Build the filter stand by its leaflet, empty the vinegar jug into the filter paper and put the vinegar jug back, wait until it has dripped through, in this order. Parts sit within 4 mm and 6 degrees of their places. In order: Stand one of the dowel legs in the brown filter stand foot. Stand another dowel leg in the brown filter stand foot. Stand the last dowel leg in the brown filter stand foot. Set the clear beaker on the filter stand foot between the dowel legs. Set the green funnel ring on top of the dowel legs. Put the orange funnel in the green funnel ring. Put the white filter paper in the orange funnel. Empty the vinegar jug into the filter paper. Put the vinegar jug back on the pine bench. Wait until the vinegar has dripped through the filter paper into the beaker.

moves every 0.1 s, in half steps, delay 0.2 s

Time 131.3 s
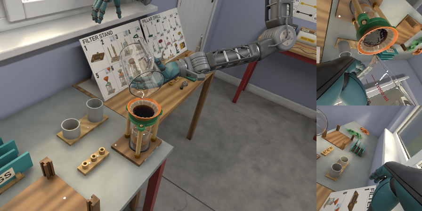C539 R456589501499600500435500424096t515488623i521606624m504606625r487607622e490582599 L498601415419457462547412499096t515516621i521389621m504394624r488393622e628575466

hold
hold
hold
hold
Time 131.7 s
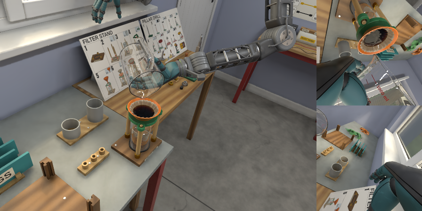C539 R456589501499600500435500424096t515488623i521606624m504606625r487607622e490582599 L498601415419457462547412499096t515516621i521389621m504394624r488393622e628575466

hold
hold
L499500501496500499500
L497500506491500497500
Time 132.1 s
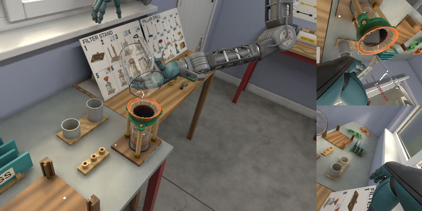C539 R456589501499600500435500424096t515488623i521606624m504606625r487607622e490582599 L498601415419457462547412499096t515516621i521389621m504394624r488393622e628575466

L493502513481500494500
L491502519473500491500
L491504522467500488500
L492504520464500489500
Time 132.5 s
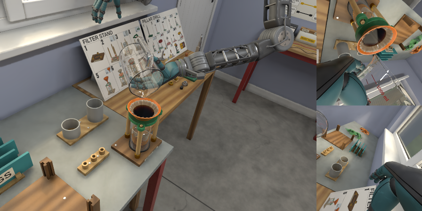C539 R456589501499600500435500424096t515488623i521606624m504606625r487607622e490582599 L497601416417456465545411505096t515516621i521389621m504394624r488393622e627577470

L492506517464500489500
L494506516464500486500
L494504516464500486500
L494504516465500484500
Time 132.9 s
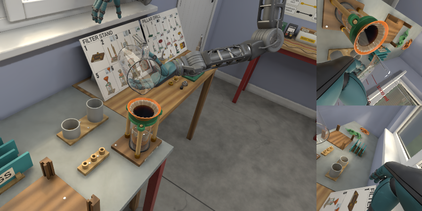C539 R456589501499600500435500424096t515488623i521606624m504606625r487607622e490582599 L495602421414456476538412528096t515516621i521389621m504394624r488393622e624582479

L492504514464498486500
L494504516466498487500
L492506517467500486500
L494504516465500484500
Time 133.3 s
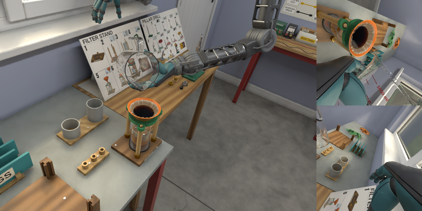C539 R456589501499600500435500424096t515488623i521606624m504606625r487607622e490582599 L494603425409461487528418551096t515516621i521389621m504394624r488393622e621585487

L492508517464500486500
L492510517464500486500
L492512517465500484500
L492516520467500486500
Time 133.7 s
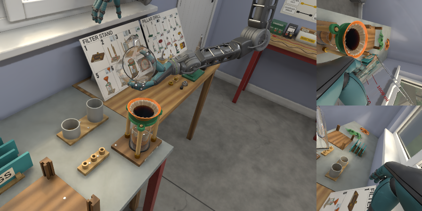C539 R456589501499600500435500424096t515488623i521606624m504606625r487607622e490582599 L492605429405469497520432570096t514516621i521389621m504394624r488393622e618586493

L494520521466500487500
L497520524466502487500
L507530534467508488500
L520542543467516491500
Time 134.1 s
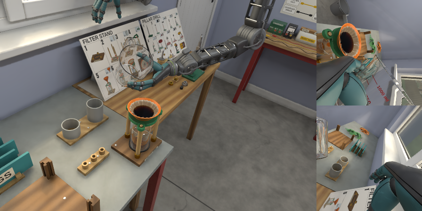C539 R456589501499600500435500424096t515488623i521606624m504606625r487607622e490582599 L491609433402479504514450586096t514516621i521389621m504394624r488393622e615587498

L535556554470522494500
L542560561476528497500
L546564565479532499500
L549564562479532499500
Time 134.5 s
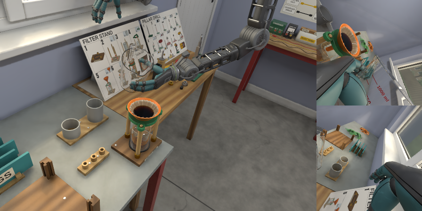C539 R456589501499600500435500424096t515488623i521606624m504606625r487607622e490582599 L494617443402488517520471593096t514516621i521389621m504394624r488393622e620586495

L549564565477532498500
L548564566477532498500
L546564565479532499500t502490502
L545562563479532499500
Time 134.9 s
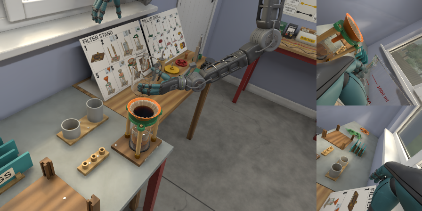C539 R456589501499600500435500424096t515488623i521606624m504606625r487607622e490582599 L505631458409494541541485590096t514516621i521389621m504394624r488393622e628583486

L543560562480530498500
L537558554483526498500
L522548535489516498500
L506534514
